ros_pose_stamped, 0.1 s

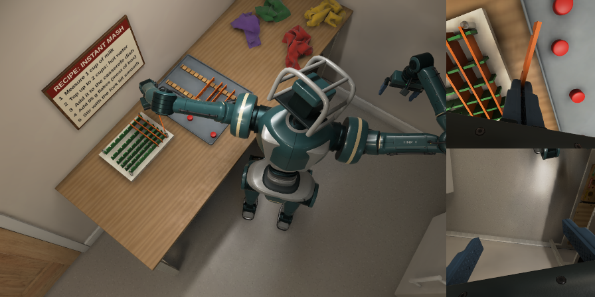R 313 -364 1161, 0 0 -100, 0 100 0, 110. L 112 663 911, 0 -1 -100, 60 -80 0, 3. Base. Camera -610 72 2379, 38 14 -91, 27 -96 -3
right_pose: {position: {x: 0.3129, y: -0.3645, z: 1.1607}, orientation: {x: 0.000, y: 1.000, z: 0.000, w: 0.000}}
right_gripper: {position: 0.1100}
left_pose: {position: {x: 0.1119, y: 0.6630, z: 0.9111}, orientation: {x: 0.949, y: 0.317, z: -0.001, w: 0.002}}
left_gripper: {position: 0.0027}
base: {forward: 0.0000, left: 0.0000, turn_left: 0.000}

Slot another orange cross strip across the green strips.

right_pose: {position: {x: 0.3132, y: -0.3644, z: 1.1608}, orientation: {x: 0.000, y: 1.000, z: 0.000, w: 0.000}}
left_pose: {position: {x: 0.0707, y: 0.6858, z: 0.9118}, orientation: {x: 0.919, y: 0.394, z: -0.005, w: 0.000}}
left_gripper: {position: 0.0000}
base: {forward: -0.0001, left: 0.0000, turn_left: 0.000}
